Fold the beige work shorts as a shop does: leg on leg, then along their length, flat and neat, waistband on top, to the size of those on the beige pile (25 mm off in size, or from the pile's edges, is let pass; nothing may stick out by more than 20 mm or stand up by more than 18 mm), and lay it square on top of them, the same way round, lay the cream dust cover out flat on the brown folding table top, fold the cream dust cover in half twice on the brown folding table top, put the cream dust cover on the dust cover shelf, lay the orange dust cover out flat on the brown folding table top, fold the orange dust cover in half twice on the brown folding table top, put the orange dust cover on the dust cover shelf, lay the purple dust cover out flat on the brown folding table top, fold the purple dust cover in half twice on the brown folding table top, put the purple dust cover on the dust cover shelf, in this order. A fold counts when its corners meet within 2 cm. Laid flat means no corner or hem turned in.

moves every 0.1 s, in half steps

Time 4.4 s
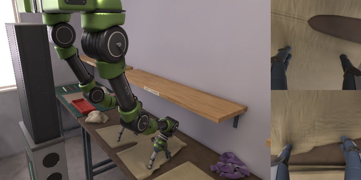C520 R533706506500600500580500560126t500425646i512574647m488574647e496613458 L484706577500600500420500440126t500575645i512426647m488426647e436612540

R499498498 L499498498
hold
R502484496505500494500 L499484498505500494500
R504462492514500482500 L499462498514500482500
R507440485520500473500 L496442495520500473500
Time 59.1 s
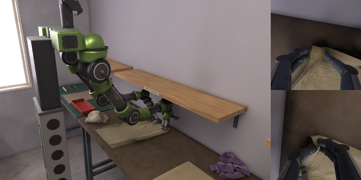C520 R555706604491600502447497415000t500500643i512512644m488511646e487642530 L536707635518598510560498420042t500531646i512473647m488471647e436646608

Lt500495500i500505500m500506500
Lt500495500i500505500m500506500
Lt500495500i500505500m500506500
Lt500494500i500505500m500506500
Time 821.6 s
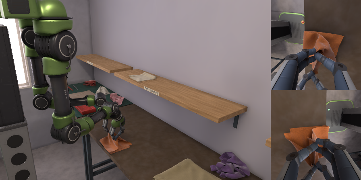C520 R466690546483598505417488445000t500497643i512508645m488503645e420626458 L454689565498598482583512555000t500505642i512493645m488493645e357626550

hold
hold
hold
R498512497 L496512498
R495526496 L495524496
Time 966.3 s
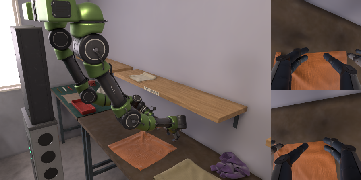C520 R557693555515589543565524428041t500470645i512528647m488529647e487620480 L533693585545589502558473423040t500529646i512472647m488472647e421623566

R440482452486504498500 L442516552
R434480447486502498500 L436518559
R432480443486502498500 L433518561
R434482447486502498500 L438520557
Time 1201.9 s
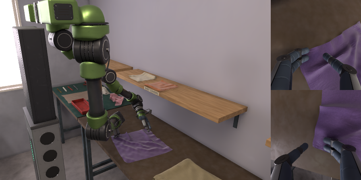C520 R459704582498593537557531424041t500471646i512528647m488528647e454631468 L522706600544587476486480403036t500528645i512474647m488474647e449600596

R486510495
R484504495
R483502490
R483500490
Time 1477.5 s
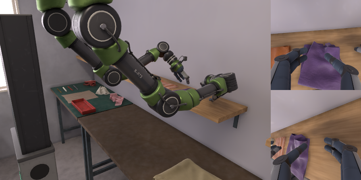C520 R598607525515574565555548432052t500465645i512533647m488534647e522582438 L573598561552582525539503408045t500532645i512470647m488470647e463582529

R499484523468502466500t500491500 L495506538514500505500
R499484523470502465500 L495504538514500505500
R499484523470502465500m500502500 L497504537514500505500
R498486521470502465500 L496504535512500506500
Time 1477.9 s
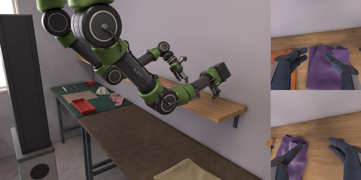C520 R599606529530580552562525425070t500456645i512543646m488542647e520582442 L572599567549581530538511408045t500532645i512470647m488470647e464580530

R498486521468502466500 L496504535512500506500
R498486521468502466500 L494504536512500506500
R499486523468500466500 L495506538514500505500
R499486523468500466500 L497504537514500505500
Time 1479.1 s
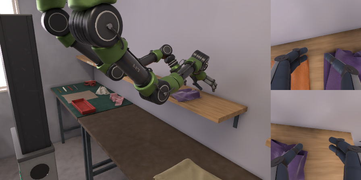C520 R601604539561576522560474425070t500456645i512543646m488543647e516578456 L574606581545579542537526411045t500532645i512470647m488470647e467576534

R499508516 L506520505
hold
hold
hold
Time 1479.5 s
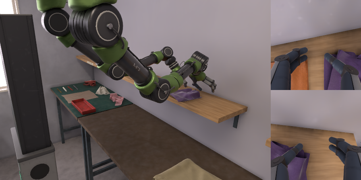C520 R601606542561576522560474425070t500456645i512543646m488543647e516577457 L575609582545579542537526411045t500532645i512470647m488470647e468575534

L498498497
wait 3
R499498496 L499498498
L500498497
R499498496
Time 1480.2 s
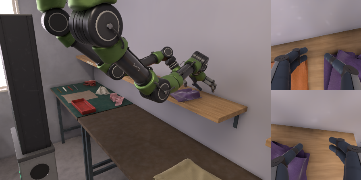C520 R601606541561576523560474425070t500456645i512543646m488543647e516577457 L575609582545579542537526411045t500532645i512470647m488470647e468575534

hold
hold
hold
R494502505 L496504498
R487506509 L496510498
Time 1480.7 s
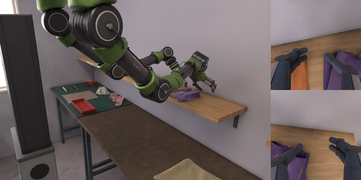C520 R601606542561576523560474425070t500456645i512543646m488543647e516577457 L576609582545579542537526411045t500532645i512470647m488470647e468575534

R482508516 L496516495
R481510514 L496518495
R484514512 L496518495
R489520505 L498518497
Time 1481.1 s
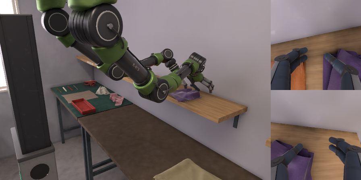C520 R599608544561576523560474425070t500456645i512543646m488543647e515577458 L575612581545579542537526411045t500532645i512470647m488470647e467575534

R494524502 L498518497
R497526500 L498516497
R497522500 L498512497
R496520498
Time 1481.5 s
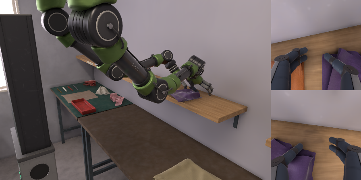C520 R598612544561576523560474425070t500456645i512543646m488543647e514577458 L576614581545579542537526411043t500530645i512470647m488470647e467576534

R497516500
R499514498 Lt500502501
R499510498 L496508501t500503501
hold
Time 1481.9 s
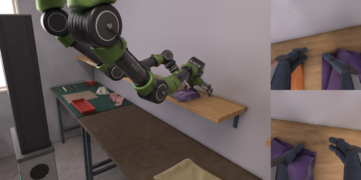C520 R598613544561576523560475424069t500457645i512543646m488543647e514578457 L576614581545579542537526411043t500530645i512470647m488470647e467576534

R503508493 Lt500504501
R508508487
R511506482
R514508478t500499501 Lt500504501
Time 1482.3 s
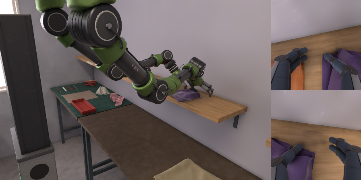C520 R599613543561576524561475424071t500455645i512543646m488543647e514578457 L576614581546579541537525411044t500531645i512470647m488470647e467576534

R515508477
R515508477t500501501
R515508477 Lt500504501
R514508478t500504500
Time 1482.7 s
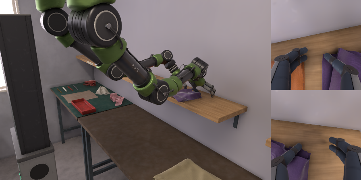C520 R601613541560576524561476424073t500453646i512543646m488543647e515578455 L576614581546579541537525411044t500531645i512470647m488470647e467576534

R514510478
R514510478t500504500
R515508477
R514508478t500503501
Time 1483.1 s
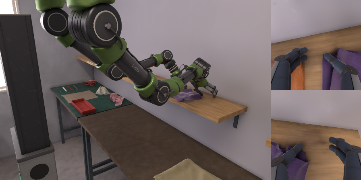C520 R603613538560576524561476424071t500455645i512543646m488543647e516578454 L576614581546579541537525411044t500531645i512470647m488470647e467576534

R511508482
Lt500504502
R503508490t500503500
hold
Lt500505501
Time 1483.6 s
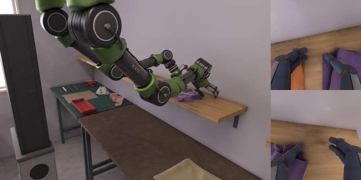C520 R604613537561576524561475424069t500457646i512543646m488543647e517579453 L575613581546579541537525411044t500531646i512470647m488470647e467576534

hold
Rt500501500
R497506492 Lt500505500
R493504490
R491504487t500500499 Lt500505500
R489502488t500499500
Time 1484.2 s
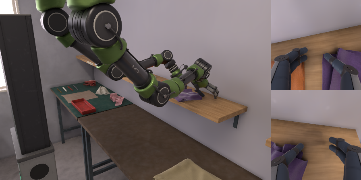C520 R603613536561576523560475424068t500458645i512543646m488543647e516579453 L576614581546579541537525411044t500531645i512470647m488470647e467576534

R487502489
R486502491t500498501 Lt500506501
R486502491
R486502491t500497500
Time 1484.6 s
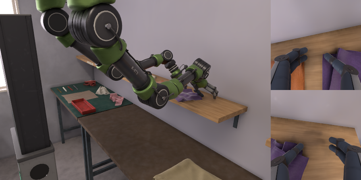C520 R602613534561576523560475424068t500458646i512543646m488543647e514581452 L576614581545579541537526411044t500531645i512470647m488470647e467576534

R490504493
R492506496t500497500
hold
Rt500497500
hold
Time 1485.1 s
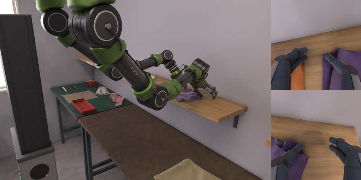C520 R601613534561576523560475424069t500457646i512543646m488543647e513582451 L576614581545579542537526411044t500531645i512470647m488470647e467576534

hold
L498494497t500506502
Rt500496500 L498478497
L498464497t500506501
R498506497 L501454494t500502500
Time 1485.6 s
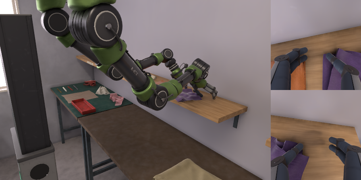C520 R601613534561576523560475424069t500457645i512543646m488543647e513582451 L576611581545579542537526411050t500537647i512470647m488470647e468575534

Rt500495500 L509460486t500497499
L520474473t500495499
L527484463
Rt500495500 L529492459
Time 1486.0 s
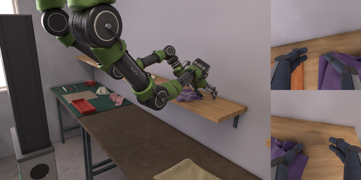C520 R601613534561576523560475424069t500457645i512543646m488543647e513582451 L579606577545579542537526411046t500533646i512470647m488470647e470574533

L521504468
L513516481
L506524491
L502528496
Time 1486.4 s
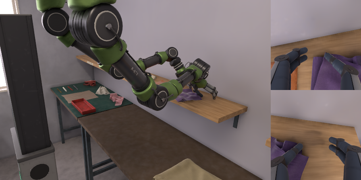C520 R601613534561576523560475424070t500456645i512543646m488543647e513582451 L581609574545579542537526411045t500532646i512470647m488470647e471573531

L499524498
L497522500
L497518500
L496518501
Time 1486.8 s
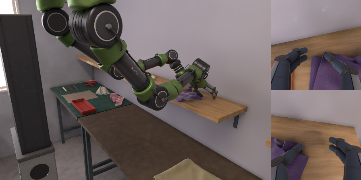C520 R601613534561576523560475424070t500456645i512543646m488543647e513582451 L581612574545579542537526411045t500532646i512470647m488470647e471573531

hold
hold
Rt500495501 L494504505
L490502507
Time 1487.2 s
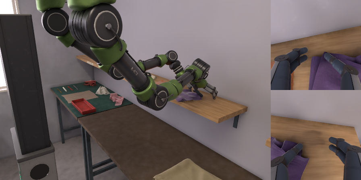C520 R601613534561576523560475424070t500456646i512543646m488543647e513582451 L581613574545579542537526411045t500532645i512470647m488470647e471574531

L488502511
L487502512
L488502514
Rt500495500 L488502514
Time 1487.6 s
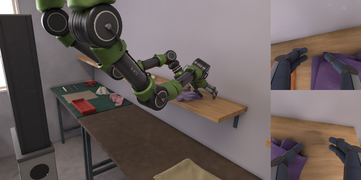C520 R601613534561576523560475424070t500456646i512543646m488543647e514582451 L580613576545579542537526411045t500532645i512470647m488470647e470574532

L488502514
L485502513
L485502513
Rt500495499 L485502513
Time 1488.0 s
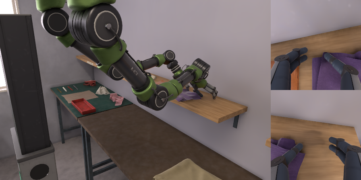C520 R601613534561576523560475424070t500456646i512543646m488543647e514582451 L578613578545579542537526411045t500532645i512470647m488470647e469575532

L486502515
L486502515
L485502513
L487502512
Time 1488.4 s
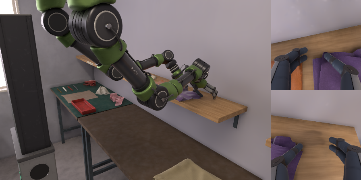C520 R601613534561576523560475424070t500456645i512543646m488543647e514582451 L576613580545579542537526411045t500532645i512470647m488470647e468575533

L489502508
hold
hold
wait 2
R494496499t500496501 L497496500
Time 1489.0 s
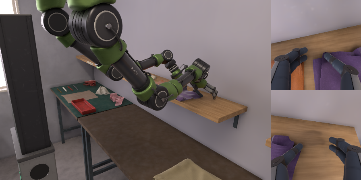C520 R601613534561576523560475424070t500456645i512543646m488543647e514582451 L576613581545579542537526411045t500532645i512470647m488470647e467576534

R494486499 L498492501
R496476498 L498486501
R494468499 L498484501
R478464501t500502500 L500486503
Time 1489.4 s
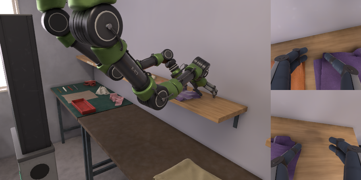C520 R601611534561576523560474425074t500452646i512543646m488543647e514582451 L576612581545579542537526411045t500532646i512470647m488470647e467576534

R459466505t500503499 L499490506
R443468507t500503499 L500494507
R440472509t500502500 L501498509
R455478506t500501500 L502504506
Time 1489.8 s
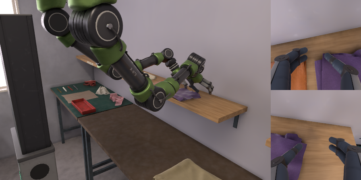C520 R594606535561576523560474425071t500455645i512543646m488543647e510584452 L576611582545579542537526411045t500532646i512470647m488470647e468574535

L501510504
L500514500
L499516498
hold
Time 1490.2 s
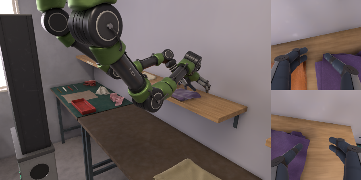C520 R591604536561576523560474425070t500456645i512543646m488543647e509585452 L577613583545579542537526411045t500532646i512470647m488470647e468574535

L496504498
L494504502
L492504506
L490504510
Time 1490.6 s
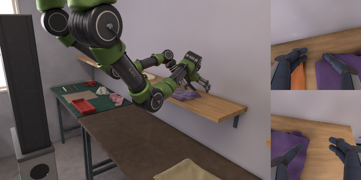C520 R591604535561576523560474425070t500456645i512543646m488543647e509585452 L576614583545579542537526411045t500532645i512470647m488470647e468574535

L488504511
L488504511
L488502511
hold
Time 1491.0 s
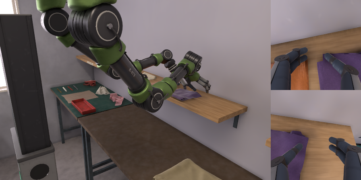C520 R591604535561576523560474425070t500456645i512543646m488543647e509585452 L575614585545579541537526411045t500532645i512470647m488470647e468574536

hold
hold
R497498500
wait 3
R500500503 Lt500499500
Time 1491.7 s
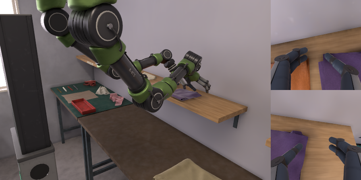C520 R591604536561576523560474425070t500456645i512543646m488543647e509585452 L575613586545579541537526411045t500532645i512470647m488470647e467574536

R508502514
R520506530
R528508542
R531510547
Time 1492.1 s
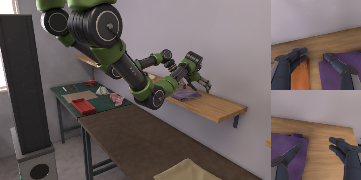C520 R593605539561576523560474425070t500456645i512543646m488543647e511582454 L575614586545579542537526411045t500532645i512470647m488470647e467574536

R531508549
R530508548
R520514535
R511520519
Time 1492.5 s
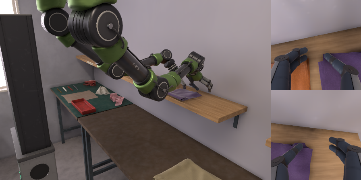C520 R598607547561576522560474425070t500456645i512543646m488543647e515575460 L575614586545579541537526411045t500531645i512470647m488470647e467574536

R504528505
R500528500
R499524498
R497520500
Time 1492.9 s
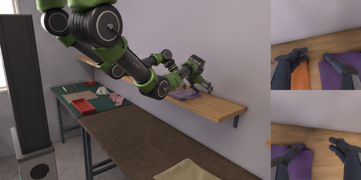C520 R599612548561576522560474425070t500456645i512543646m488543647e515575460 L575614586545579542537526411045t500531645i512470647m488470647e467574536

R497516500
R497514500
R498510497 Lt500500501
R500508493
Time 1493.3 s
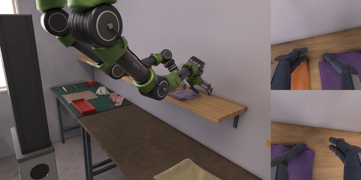C520 R599613548561576523560475424069t500457645i512543646m488543647e515575460 L575614586545579542537526411044t500531646i512470647m488470647e467574536

R503508490
R503508490 L497504500
R503508490 L496504501t500501500
L494504505
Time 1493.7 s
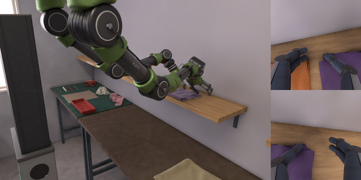C520 R599613547561576524560475424071t500455645i512543646m488543647e515575459 L575613586545579542537526411045t500532646i512470647m488470647e467574536

L490504507
Rt500501501 L489504508
L489504508t500499499
Rt500502501 L489504508
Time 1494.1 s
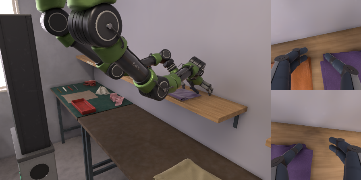C520 R599613547561576524561476424072t500454646i512543646m488543647e516575459 L574613587545579541537526411046t500532646i512470647m488470647e467575537

L490502510
L490502510
Rt500502500
hold
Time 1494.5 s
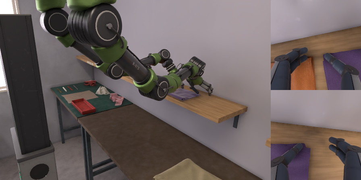C520 R599613547560576524561476424071t500455646i512543646m488543647e516575459 L572614588545579541537526411045t500532645i512470647m488470647e466575537

Rt500503500
Lt500500501
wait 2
L497502500
L495502504
L494502502
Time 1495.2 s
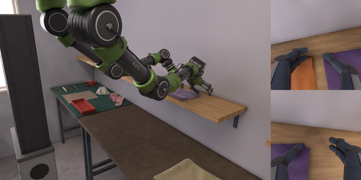C520 R599613547560576524561476424070t500456645i512543646m488543647e516575459 L572613589545579541537526411045t500532646i512470647m488470647e466575537

Rt500503500 L492502499
L490502497
L491502494
hold
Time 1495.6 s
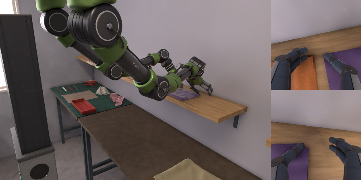C520 R599613547560576524561476424070t500456645i512543646m488543647e516575459 L571613589545579542537526411045t500531646i512470647m488470647e465576537

R500506493
R500498493 L496494495
R501490494 L498488497
R501482494t500501501 L498480497t500501500
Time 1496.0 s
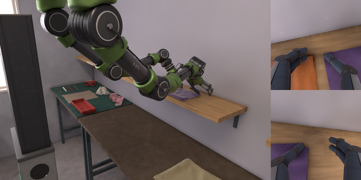C520 R600613547560576523561475424068t500458645i512543646m488543647e516575459 L571613588545579542537526411045t500531646i512470647m488470647e465576537

R496474495 L496474495
R484472492t500498500 L489474485
R472474486 L482478476
R462478481 L478480466
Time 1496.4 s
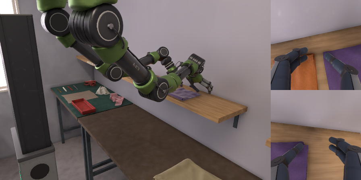C520 R598609546561576523560474425070t500456646i512543646m488543647e515576459 L569609587545579542537526411045t500532646i512470647m488470647e464577536

R460480479 L477482465
R469484485 L483488473
L490492483
hold
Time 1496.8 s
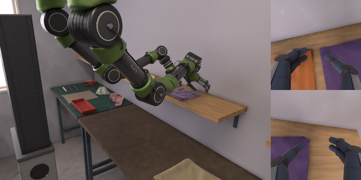C520 R593607544561576523560474425070t500456646i512543646m488543647e512580457 L567608583545579542537526411045t500532646i512470647m488470647e462580534

L498498497
hold
hold
hold
hold
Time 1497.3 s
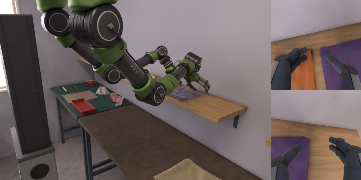C520 R593607544561576523560474425070t500456646i512543646m488543647e511580457 L567608583545579542537526411045t500532646i512470647m488470647e462581533

hold
R498498497
hold
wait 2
R502496489509500509500t500508500i500491500m500492500 L492492503489498495500
